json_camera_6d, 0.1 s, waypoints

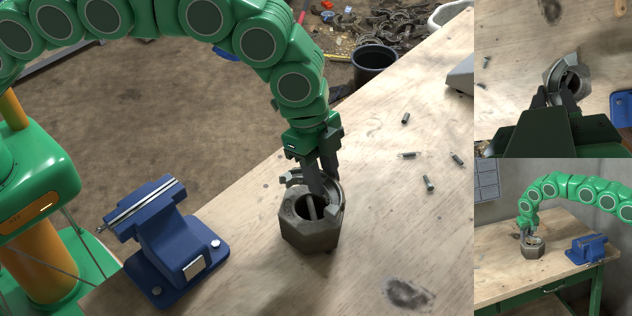R 151 40 858, 28 79 54, -73 54 -42, 31. Camera 763, -11 -70 -71
{"arm": {"position": [0.151, 0.040, 0.858], "rotation": [0.624, 0.283, -0.728, -0.731, 0.541, -0.416], "gripper": 0.031}}

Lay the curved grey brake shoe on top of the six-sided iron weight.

{"arm": {"position": [0.147, 0.052, 0.861], "rotation": [0.631, 0.281, -0.723, -0.726, 0.543, -0.422], "gripper": 0.027}}
